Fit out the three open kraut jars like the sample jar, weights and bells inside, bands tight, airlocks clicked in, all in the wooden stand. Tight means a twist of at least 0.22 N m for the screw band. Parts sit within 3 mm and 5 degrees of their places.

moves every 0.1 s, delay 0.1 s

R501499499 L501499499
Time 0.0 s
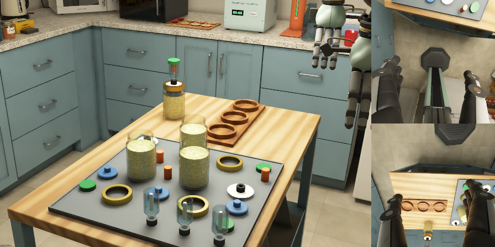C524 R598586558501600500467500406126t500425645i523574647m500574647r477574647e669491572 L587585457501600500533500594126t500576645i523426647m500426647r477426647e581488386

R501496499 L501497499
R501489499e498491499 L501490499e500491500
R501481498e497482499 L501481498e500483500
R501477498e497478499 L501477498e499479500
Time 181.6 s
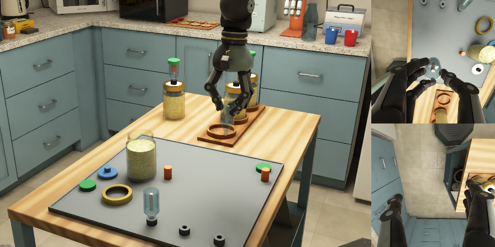C524 R606574693501600500466500406126t500425645i523574647m500574647r477574647e677480706 L524599499496599488407501537026t500522644i523483647m500478646r477501643e591511473

L509492553e486486527
L509492554m500509497e486487529
L510493553e486490531
L510494553e487486535
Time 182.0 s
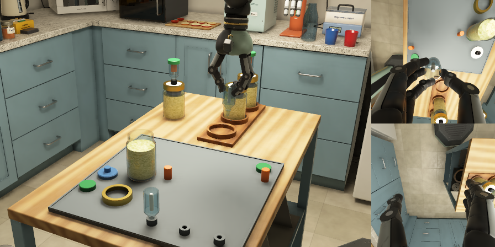C524 R606575693501600500466500406126t500425645i523574647m500574647r477574647e677480706 L528596523496599489407501537026t500522644i523483647m500478646r477500643e586504484

L510496552e487488537
L509496553e487493538
L510498554500499500500e488496540
L510498554e491491544
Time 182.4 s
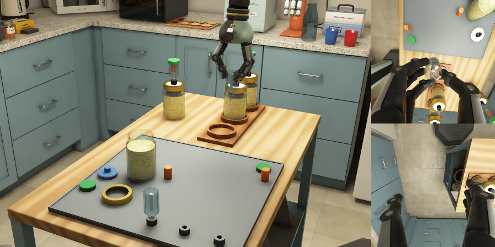C524 R607575693501600500466500406126t500425645i523574647m500574647r477574647e677479706 L532595546496599489407501537026t500522644i523483647m500478646r477500643e581500498

L511499554e493492545
L511498553t500487495i500513495m500510497e494497544
L511500553t500488496i500512495m500509497e495502544
L511500552
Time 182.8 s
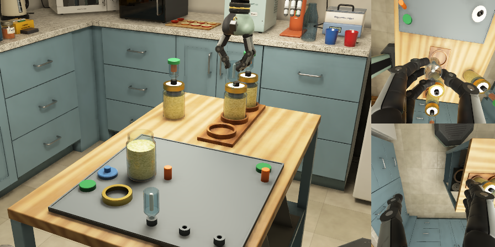C524 R607575693501600500466500406126t500425645i523574647m500574647r477574647e677479706 L536595569496599488407501536026t500522644i523483647m500478646r477500643e577497517

L512501552i500512496
L511501550e504500548
L511502549e508498549
L509501541501500501500t500487495m500510497
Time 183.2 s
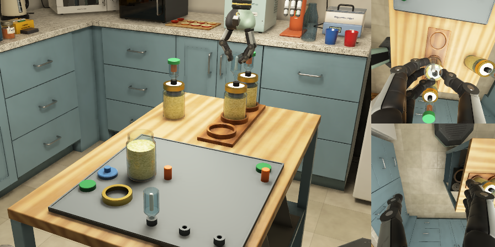C524 R606575693501600500466500406126t500425645i523574647m500574647r477574647e677480706 L540596592496599488407501536026t500522644i523484647m500478646r477500643e577497537

L509503532t500488496m500509497
L506506520
L502507508
L501505502
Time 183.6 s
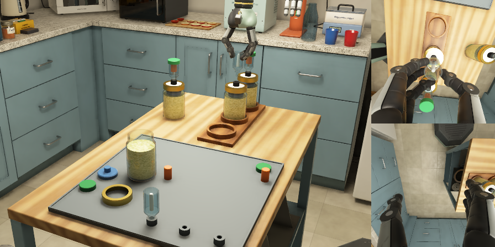C524 R607575694501600500466500406126t500425645i523574647m500574647r477574647e677480706 L543598605496599489407500536026t500522644i523484647m500478646r477500643e580499550

hold
hold
hold
hold
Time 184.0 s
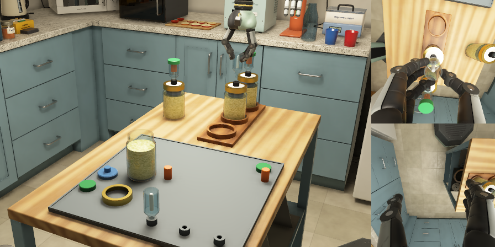C524 R607575693501600500466500406126t500425645i523574647m500574647r477574647e677480706 L543599605496599489407500536026t500522644i523484647m500478646r477500643e580500551

hold
L500500496
L500500495
hold
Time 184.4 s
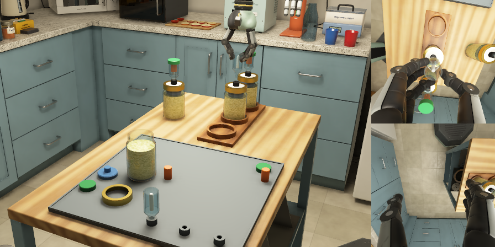C524 R607575694501600500466500406126t500425645i523574647m500574647r477574647e677480706 L543599605496599489407500536026t500522644i523484647m500478646r477500643e580500551

hold
L501499499
hold
L500500499499500500500
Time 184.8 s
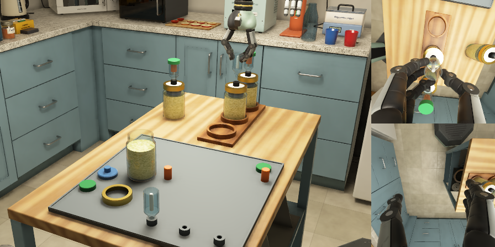C524 R607575693501600500466500406126t500425645i523574647m500574647r477574647e677480706 L543599605496599489407500536026t500522644i523484647m500478646r477500643e579500550

L500502499497500499500
L500505499497500499500
L501507499
L501509498
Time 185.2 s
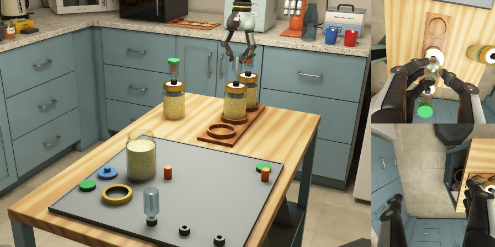C524 R607575694501600500466500406126t500425645i523574647m500574647r477574647e677480706 L543601605497599486407502536026t500522644i523484647m500478646r477500643e580501554

L501509498
L501508498
L501505498
L501505499
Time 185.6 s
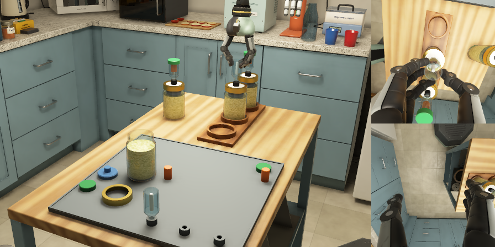C524 R607575693501600500466500406126t500425645i523574647m500574647r477574647e677480706 L543605605497599486407502536026t500522644i523484647m500478646r477500643e580504554

L501506499
L501508499
L501511498t500486495i500513495m500510498r500501500
L501511498t500484494i500514495m500511497r500502499
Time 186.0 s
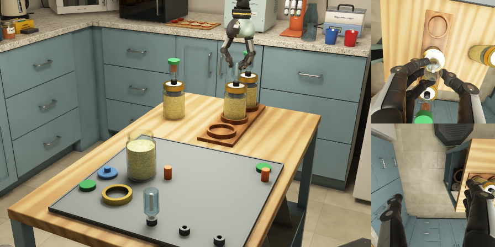C524 R607575693501600500466500406126t500425645i523574647m500574647r477574647e677480706 L543606605496599486407502536026t500522644i523484647m500478646r477500643e579505555

L501510498t500480492r500503498
hold
hold
Lt500482493
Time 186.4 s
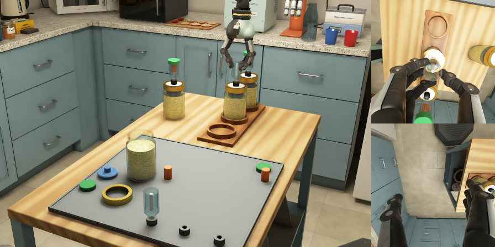C524 R607575693501600500466500406126t500425645i523574647m500574647r477574647e677480706 L543606605496599486407502536025t500521643i523483646m500478646r477502641e579505555

L502506498
L501501498
L501499498
L501498498
L501497498
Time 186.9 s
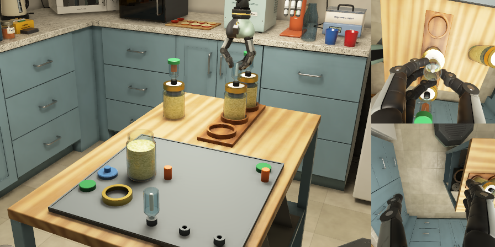C524 R606575693501600500466500406126t500425645i523574647m500574647r477574647e677480706 L543606605497599485407502536025t500521643i523483647m500477646r477502641e579505555

Lt500484494i500514495m500511497r500499501
Lt500489496i500512496m500509498r500497502
Lt500486495i500513496m500510498r500498502
Lt500484494i500514495m500512497r500500501
Lt500487496i500505498m500509498r500496502
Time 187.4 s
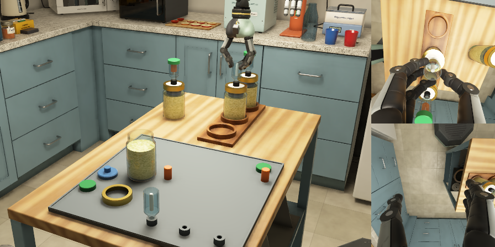C524 R607575693501600500466500406126t500425645i523574647m500574647r477574647e678480706 L543606605497599486407502536026t500521643i523483647m500477646r477500643e579505554

Lt500503504i500491503m500494503r500474509
Lt500528507i500452502m500477504r500434506
Lt500544504i500427489m500457501r500416492
Lt500548498i500430478m500457497r500426478
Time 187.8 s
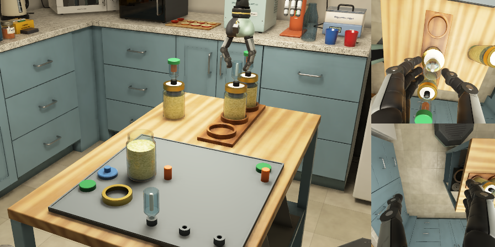C524 R607575693501600500466500406126t500425645i523574647m500574647r477574647e677480706 L543605605497599486407502536052t500533649i523455652m500463650r477458654e579504554

Lt500534495
L501500499m500487497r500482488
Lr500492493
Lt500504498i500497498
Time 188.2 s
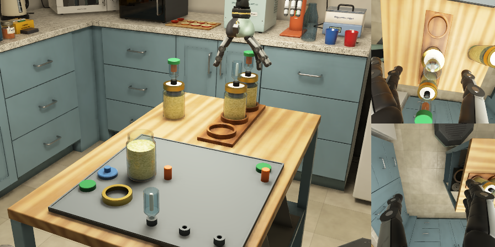C524 R607575693501600500466500406126t500425645i523574647m500574647r477574647e677480706 L542605605497599486407502536126t500573647i523399630m500427647r477400632e579504554

L501496498t500499499m500504500
L501490498t500495499m500508500
L501482498t500491499m500510499
L501476496t500490499m500510499
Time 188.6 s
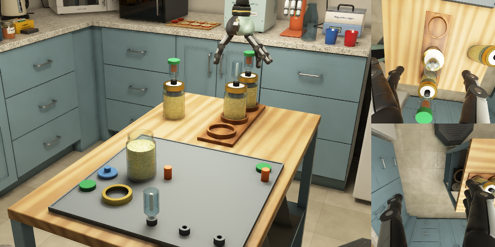C524 R607575693501600500466500406126t500425645i523574647m500574647r477574647e677480706 L542603605497599486407502536120t500570646i523397629m500433647r477398629e580503554

L501477489t500491500m500510500
L501482477501500500500t500492500m500510500
L501489464t500493500m500511500
L500493452502499499500t500494500m500511500e495489455
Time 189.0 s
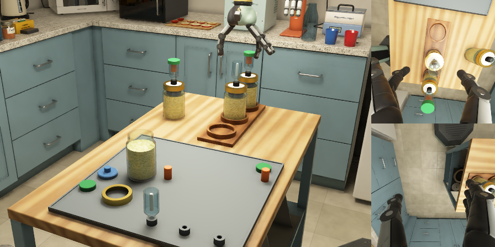C524 R607575694501600499466500406126t500425645i523574647m500574647r477574647e677480706 L542594599496599487407502537097t500560646i523397629m500445647r477398629e580498548

L501497445t500493499m500511500
L502498443502500499500t500493499m500511500
L503500443502500499500t500492499m500511500
L504500445t500492500m500512500
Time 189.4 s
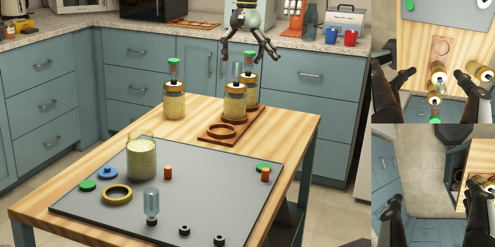C524 R607575693501600500466500406126t500425645i523574647m500574647r477574647e677480706 L542593579497599489407501536078t500553645i523397629m500457647r477398629e578493525

L504501445501499500500t500491500m500512500
L505504444502499500500t500491500m500511500e511502451
L506508444502500499500t500491500m500505500
L507511446501500499500t500490500m500504500
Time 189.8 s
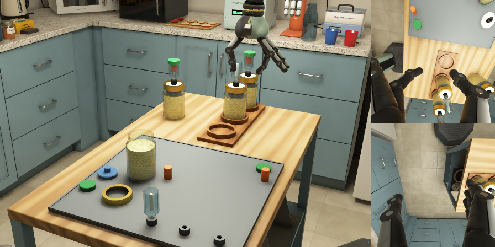C524 R607575693501600500466500406126t500425645i523574647m500574647r477574647e677480706 L544594552498600492406501535053t500543645i523397629m500472647r477398629e582494502

L507515446501499499500t500489500
L507519448502499499500t500488500
L508522452t500498500m500506499r500500501
L509527453501500500500t500491498i500503502m500516495r500502502e516527464
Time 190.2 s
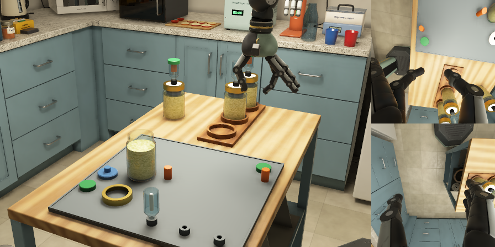C524 R607575693501600500466500406126t500425645i523574647m500574647r477574647e677480706 L547602529499600495406501534039t500531645i523397629m500475647r477398629e589500482

L509531457502500500500t500498500i500501500m500499500r500500501e516533467
L509537459t500497500m500499501e517536469
L508541464501499500500t500499501i500498498m500492503e514534477
L506543472502499500500i500499500m500496501e510530485
